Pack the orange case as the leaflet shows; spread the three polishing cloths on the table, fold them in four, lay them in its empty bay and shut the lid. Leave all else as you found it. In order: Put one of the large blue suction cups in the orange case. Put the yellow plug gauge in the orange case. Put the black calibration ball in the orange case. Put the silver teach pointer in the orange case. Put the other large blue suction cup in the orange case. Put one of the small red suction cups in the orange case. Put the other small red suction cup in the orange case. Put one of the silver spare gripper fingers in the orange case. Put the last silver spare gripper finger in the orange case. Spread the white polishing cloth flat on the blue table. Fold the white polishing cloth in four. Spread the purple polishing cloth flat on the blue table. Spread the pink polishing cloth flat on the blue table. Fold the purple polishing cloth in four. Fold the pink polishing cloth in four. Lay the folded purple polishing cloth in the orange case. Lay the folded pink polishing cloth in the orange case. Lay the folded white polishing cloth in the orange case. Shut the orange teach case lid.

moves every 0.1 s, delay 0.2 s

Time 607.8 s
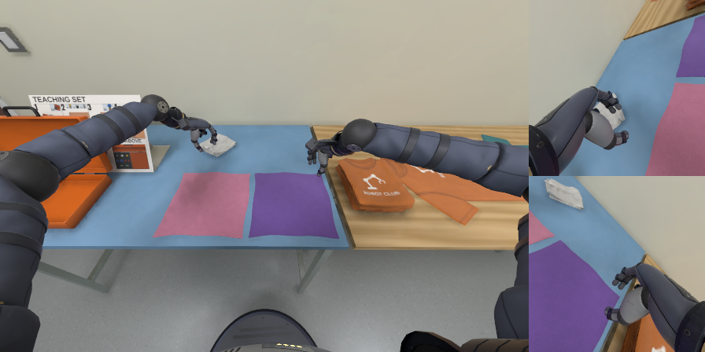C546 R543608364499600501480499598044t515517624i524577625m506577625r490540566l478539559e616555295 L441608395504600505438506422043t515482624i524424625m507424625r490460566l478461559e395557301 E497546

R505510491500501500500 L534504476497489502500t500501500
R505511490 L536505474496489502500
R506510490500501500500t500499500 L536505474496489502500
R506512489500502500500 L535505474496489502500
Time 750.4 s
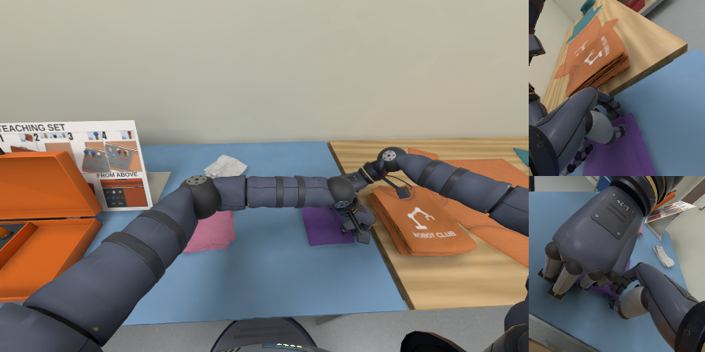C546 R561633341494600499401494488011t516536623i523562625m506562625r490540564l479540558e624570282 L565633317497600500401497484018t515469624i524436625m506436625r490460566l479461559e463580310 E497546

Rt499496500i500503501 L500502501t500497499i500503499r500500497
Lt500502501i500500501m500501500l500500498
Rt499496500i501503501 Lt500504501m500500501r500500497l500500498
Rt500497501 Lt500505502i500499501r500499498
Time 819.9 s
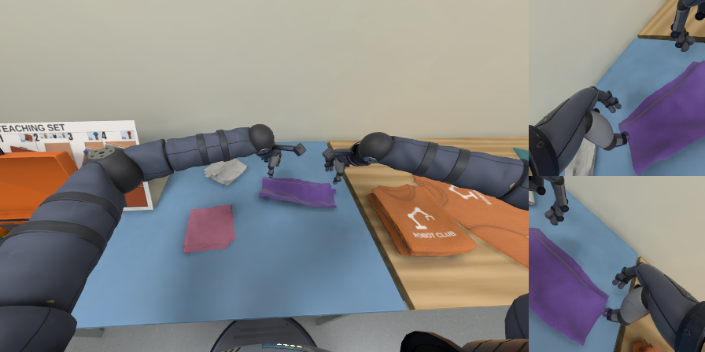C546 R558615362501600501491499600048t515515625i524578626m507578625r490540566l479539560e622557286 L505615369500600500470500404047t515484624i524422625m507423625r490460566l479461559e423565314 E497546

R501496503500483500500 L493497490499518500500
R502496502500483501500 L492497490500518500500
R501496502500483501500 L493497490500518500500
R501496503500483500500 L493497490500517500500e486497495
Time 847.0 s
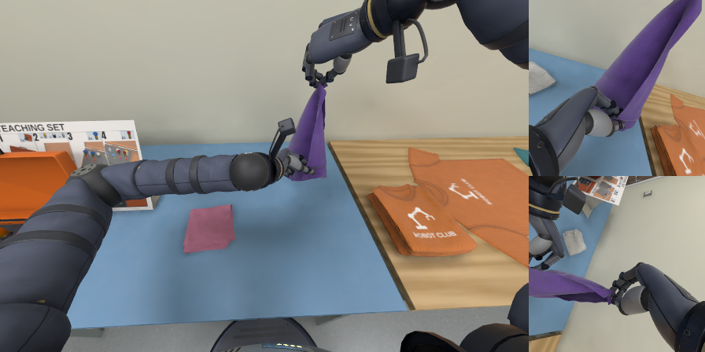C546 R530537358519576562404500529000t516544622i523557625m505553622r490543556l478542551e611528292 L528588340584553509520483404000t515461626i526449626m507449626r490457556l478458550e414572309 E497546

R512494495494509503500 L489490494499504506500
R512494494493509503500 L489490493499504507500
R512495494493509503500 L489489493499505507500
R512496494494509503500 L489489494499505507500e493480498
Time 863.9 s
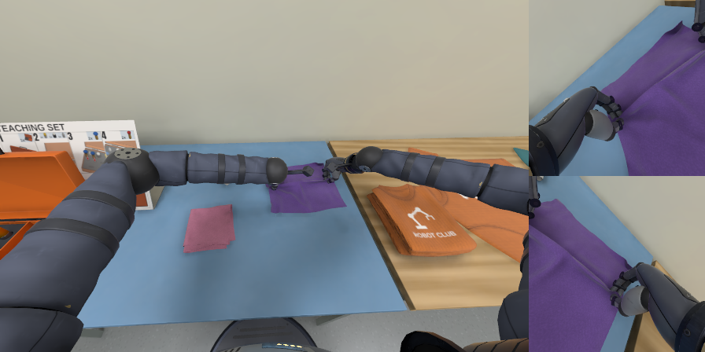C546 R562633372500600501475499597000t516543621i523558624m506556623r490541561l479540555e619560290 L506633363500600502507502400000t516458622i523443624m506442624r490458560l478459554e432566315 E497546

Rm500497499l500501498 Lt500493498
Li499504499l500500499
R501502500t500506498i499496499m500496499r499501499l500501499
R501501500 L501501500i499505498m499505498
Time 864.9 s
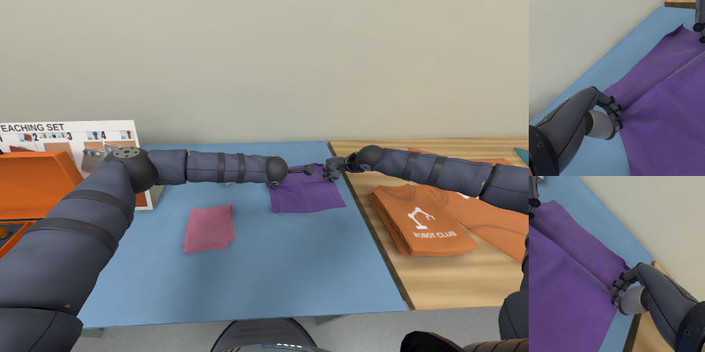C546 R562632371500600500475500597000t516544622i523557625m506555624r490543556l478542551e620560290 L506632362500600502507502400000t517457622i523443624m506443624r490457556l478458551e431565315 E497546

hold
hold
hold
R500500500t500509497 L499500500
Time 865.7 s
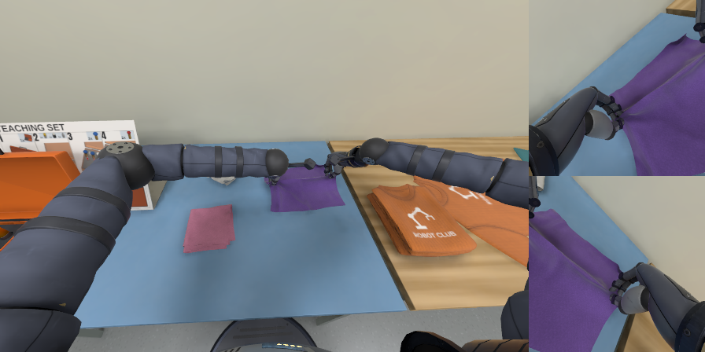C546 R562627372500600500475500597000t517544623i524557625m506555624r490543556l478542551e620558289 L506627362500600502507502400000t517457622i523443624m506443624r490457556l478458551e431563315 E497546

R500498500 L500498500
R500493500 L500493500
R500486500 L500486500
R500479499 L500479500e500486501
R500473500 L500472500499499500500e499483501
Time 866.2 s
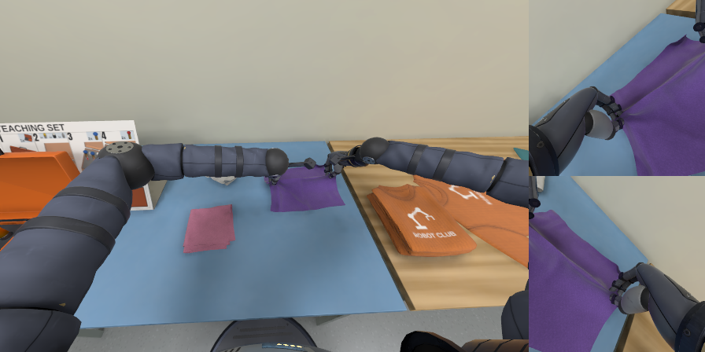C546 R562625372500600501475499597000t517544623i524557625m506555624r490543556l478542551e620557289 L506626362500600502507502400000t517457622i523443624m506443624r490457556l478458551e431562315 E497546

R500466500e500493499 L500466500e498481500
R500462499499501500500e501485497 L500463499e496478499
R500463497e501485497 L499462498499500500500
R499463493e502486495 L499463494498501500500
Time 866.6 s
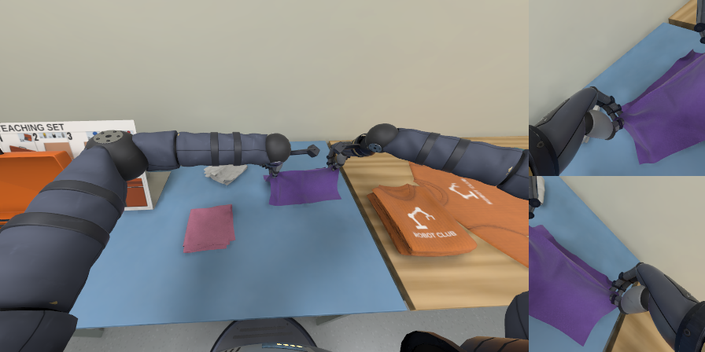C546 R562614372500600501475499597000t517544623i524557625m506555624r490543556l478542551e621554288 L506614363500600501508501400000t517457622i523443624m506444624r490457556l478458551e430555315 E497546

R498467485498501500500 L498466487498501499500
R497472476497502500500 L497473479498501499500
R497481468497502500500 L496481472497502500500
R496489463497502499500 L496490467496503500500
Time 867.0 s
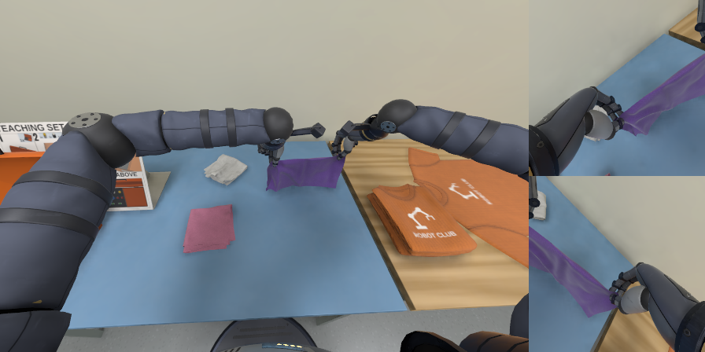C546 R562599368500600499476501597000t517544623i524557625m506555624r490543556l478542551e622548285 L505599360500600499507499400000t517457622i523443624m506444624r490457556l478458551e428547314 E497546

R496495461496502499500 L496495465496503500500
R496497460495502500500 L495497466496502500500e490495497
R496499460495503500500 L496498465495502500500e490494497
R497500460495502499500 L497500465495502500500
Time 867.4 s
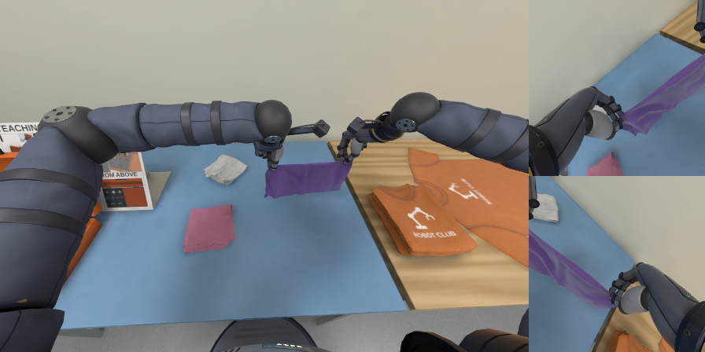C546 R560593353501600495480505598000t517544623i524557625m506555624r490543556l478542551e626547279 L504593346501600495504495400000t517457622i523443624m506444624r490457556l478458551e423544313 E497546

R499503461494502499500 L499503465494502499500
R500505464493502499500 L500505467493502499500
R501506469494501500500e505499486 L500506471494502500500
R501505476495500500500e504500489 L501506477495501500500
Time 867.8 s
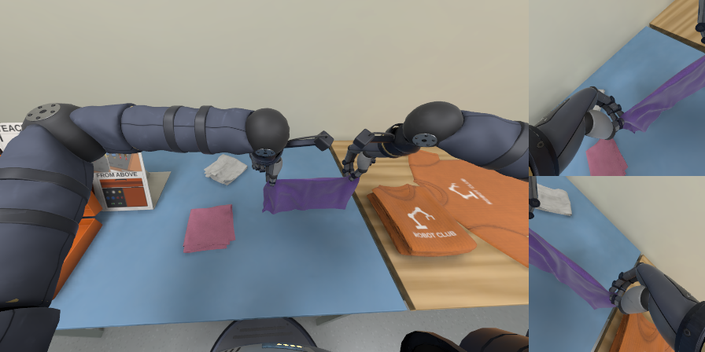C546 R559593336501599488483512598000t517544623i524557625m506555624r490543556l478542551e630548272 L503593331502599488501488401000t517457622i523443624m506444624r490457556l478458551e421543312 E497546

R501504482496500500500 L501504483496501500500
R501504488497501500500 L501503489497500500500
R500502495498501500500 L500502495498500500500
hold
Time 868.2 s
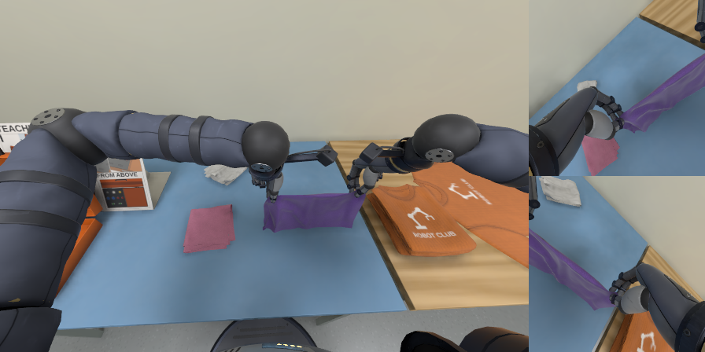C546 R560596325501598481484519597000t517544623i524557625m506555624r490543556l478542551e632549267 L503596321502598481499481402000t517457622i523443624m506444624r490457556l478458551e421545312 E497546

R500500500
hold
hold
hold
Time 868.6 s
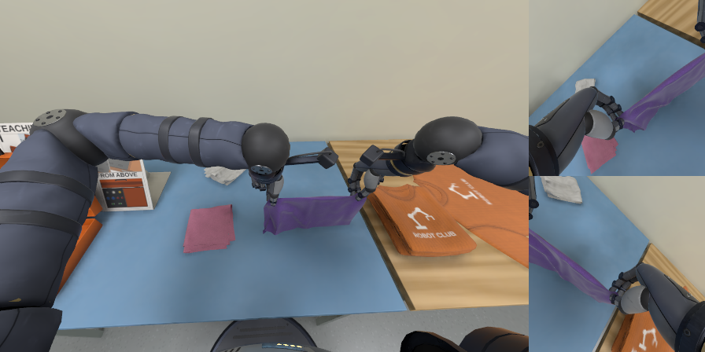C546 R560596323501598479485521597000t517544623i524557625m506555624r490543556l478542551e632549266 L503596319502598479499479402000t517457622i523443624m506444624r490457556l478458551e421545312 E497546

hold
hold
hold
hold
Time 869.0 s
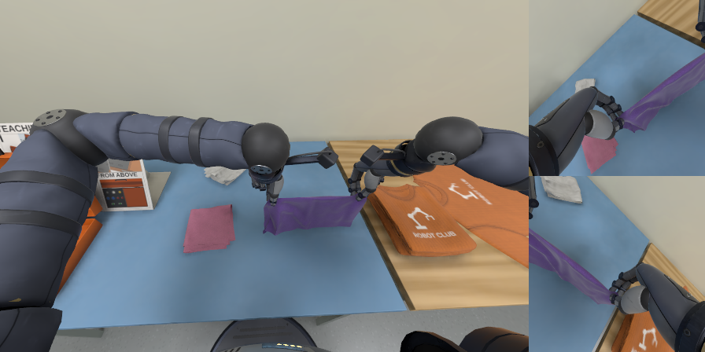C546 R560596323501598479485521597000t517544623i524557625m506555624r490543556l478542551e632550266 L503596319502598479499479402000t517457622i523443624m506444624r490457556l478458551e421545312 E497546

hold
hold
hold
hold
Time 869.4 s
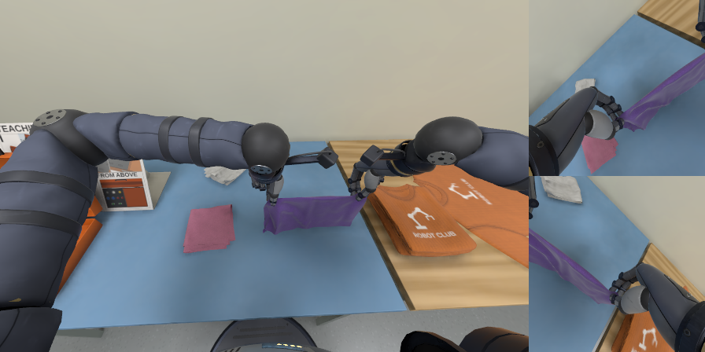C546 R560596323501598479485521597000t517544623i524557625m506555624r490543556l478542551e632550266 L503596319502598479499479402000t517457622i523443624m506444624r490457556l478458551e421545312 E497546

hold
hold
R499511508503499500500 L500511508503500500500
R498522516506499500500 L499521517506500500500
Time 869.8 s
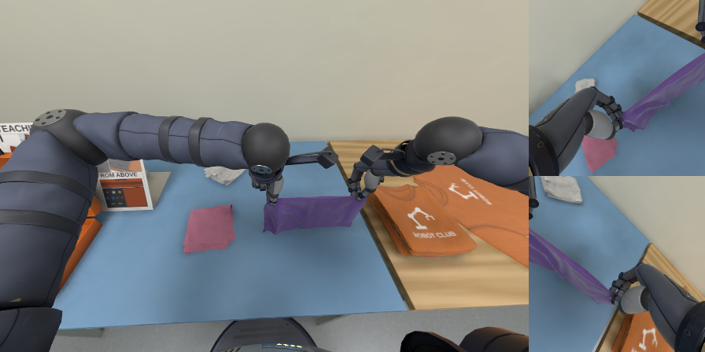C546 R560596323501598479485521597000t517544623i524557625m506555624r490543556l478542551e632550266 L503596319502598479499479402000t517457622i523443624m506444624r490457556l478458551e421545312 E497546

R498525524505499500500 L498524524505500500500
R498521528 L498521529503500500500
R498516530502500500500 L497517531502500500500
R498513530503500500500 L497513530502500500500e498506500
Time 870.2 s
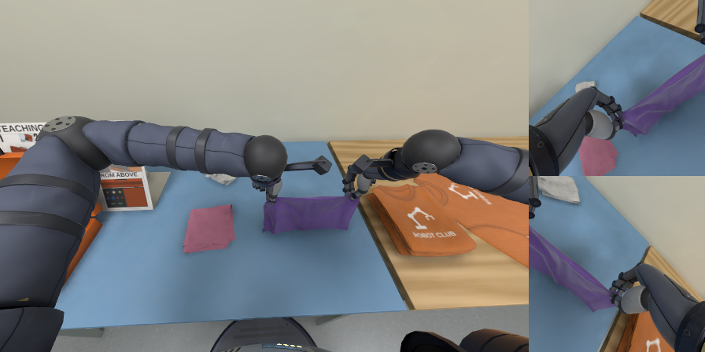C546 R559603330501599485484515597000t517544623i524557625m506555624r490543556l478542551e631551269 L503603326502599485499485401000t517457622i523443624m506444624r490457556l478458551e420549313 E497546

R498513529 L497513529502500500500e500503500
R498515529502500500500e490498519 L498515528503500500500
R498518528502500500500 L498518528
R498519528 L498519528502500500500
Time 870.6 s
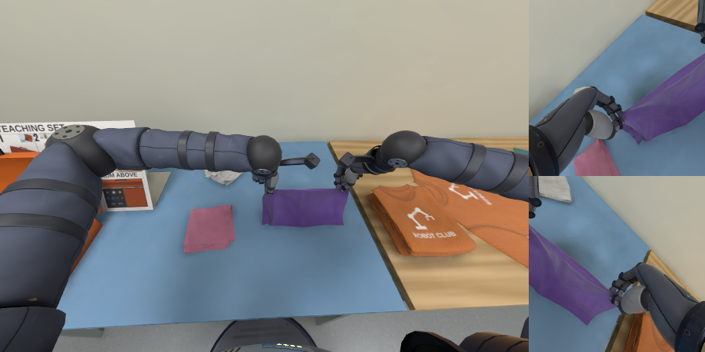C546 R559610342501599487483513598000t517544623i524557625m506555624r490543556l478542551e628552277 L502610338501599487499487401000t517457622i523443624m506444624r490457556l478458551e420552313 E497546

R498521526 L498521527
R498521525 L498521525
R499521524 L498522524
R499521523 L499521522
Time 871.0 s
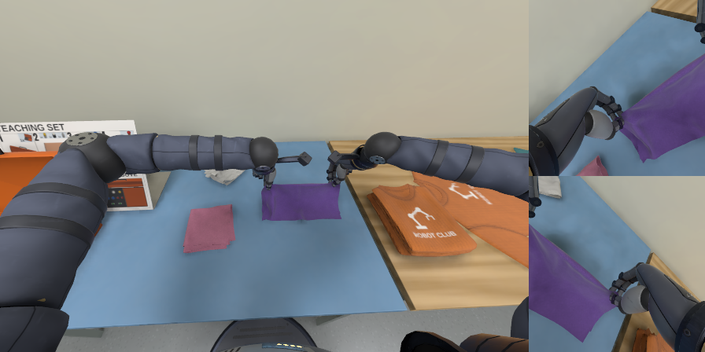C546 R558618354501599488483512598000t517544623i524557625m506555624r490543556l478542551e623552285 L501618351501599489498489401000t517457622i523443624m506444624r490457556l478458551e421557313 E497546

R499519520 L499520519
R499517516 L499516517
R499512512 L499512512
R499508508 L499508508i499505499m500503499
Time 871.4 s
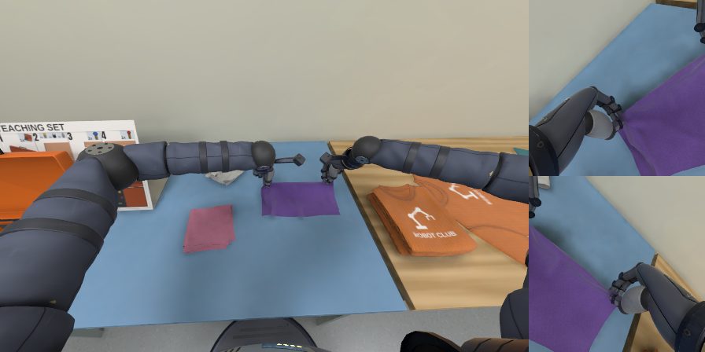C546 R557627364501599488483512598000t517544623i524557625m506555624r490543556l478542551e618556292 L500627360501599489498489401000t517457622i523443624m506444624r490457556l478458551e424563313 E497546

R499504505501500500500t499505498i499496499m499497499r500499502l501499501 L499505505t499496499i499503500m500502500r500501502l501501501
R500502504t499496500i499500500m500502500r500498506l501499503 L499502504t499505501i500498500m500497501r500501504l501503503e503499501
R500500505502501500500t498486501i500508500m500510500l501498504 L500500505501500500500t498513501i500492500m500492501r500501506l501502507e503497501
R499500507502501500500t498490502i500504500m500506501l501498507 L500500507502500500500t498511502i501495501m501494501r500501505
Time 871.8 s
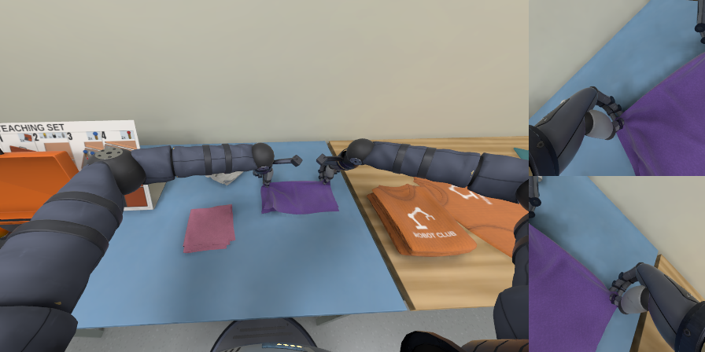C546 R557631368501599489483511598000t517544623i524557625m506555625r490542556l478542551e616558295 L500631364501599489499489401000t517458623i523444625m506444624r490458556l478459551e425565314 E497546

R499500508502500500500t499485501i500511500m500512501r500500502 L499501508503500500500t499514501i501490501m501490501r500500502l500500504
R499501508503500500500t500494500i500504500m500504500r500500502l500499504 L499500508503500500500t500506500i500496500m500496500r500500502l500500502
R499500509504500500500t500492500i500507500m500507500r500500502 L500499509503500500500t500506500i500494500m500494500r500500502
R500498510504500501500r500500502e497497504 L500498511504500500500t500503500i500496500
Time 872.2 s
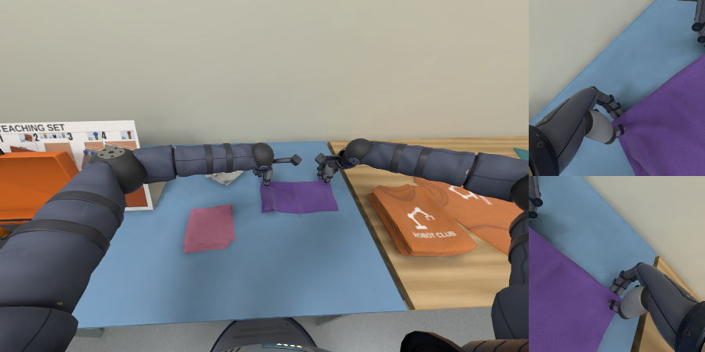C546 R556631371501600491484509598016t515531624i524563625m506563625r490541562l479539558e614558296 L500631367501600492499492400019t515470624i524437626m507436625r490459563l479461558e426565314 E497546

R500495512505500501500r500500502e498496503 L499496512505500501500r500500502
R499492512505500500500t500498500i500502500m500502500r500500502e499498502 L499492511505500501500t500502500i500498500m500498500
R499487508505500500500 L499487508505500500500r500501501
R500482504505500500500t500496500i500504500m500504500 L500482504505500500500t500504500i500497500m500496500
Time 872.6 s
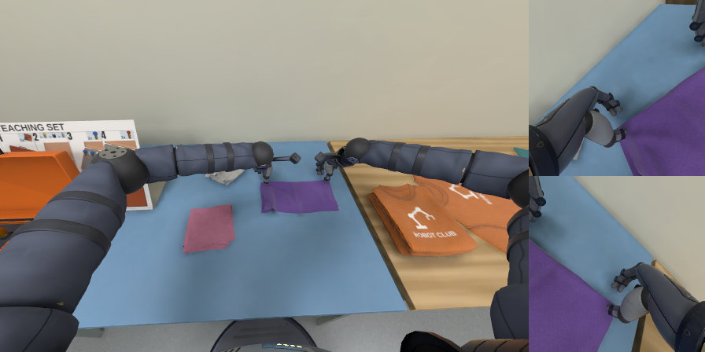C546 R556630376500600497484503599031t515524624i524569625m506569625r490540565l479539560e614557297 L499630372500600497499497400030t515476624i524430626m506430625r490459565l479461559e427565314 E497546

R500476498504500500500 L500475498504500500500i500496500e496486500
R500470492t500496500i500504500m500504500 L501470492503500500500t500504500m500497500e495481500
R501470485501500500500t500496500i500503500m500503500 L501471485t500504500i500497500m500497500e492481500
R502477480 L500477480i500498500
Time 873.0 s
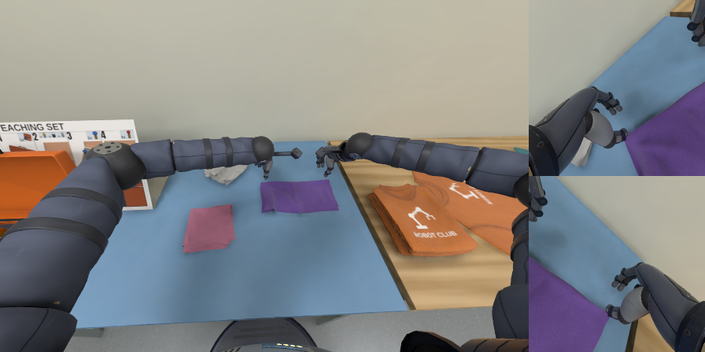C546 R556623378500600504484496599037t515521624i524573625m506573625r490540566l479539560e615556295 L499623374500600504498504400037t515479624i524427626m507427625r490460566l479461559e426562314 E497546

R501486486 L500486486
hold
L500500501
hold
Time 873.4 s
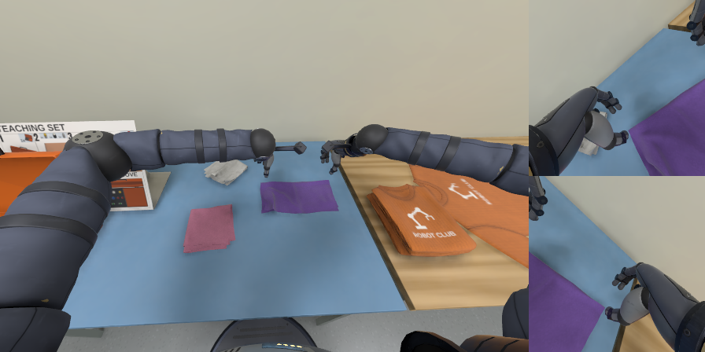C546 R557613372500600505484495599043t515517624i524576625m506576625r490540566l479539560e619552291 L500613368500600506498506400043t514482624i524424626m507424625r490460566l479461559e423556314 E497546

hold
hold
L500499499
R499500499 L501499499
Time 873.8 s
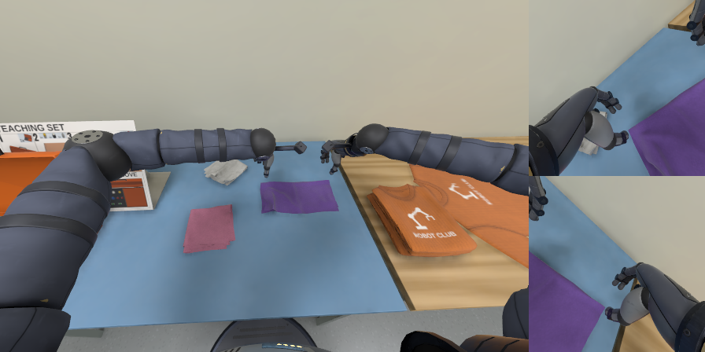C546 R557613372500600505484495599044t515517624i524576625m506576625r490540566l479539560e619552290 L500613368500600505498505400043t514482624i524424626m507424625r490460566l479461559e423556314 E497546

hold
hold
hold
R500500500500498500500 L500500498500502500500
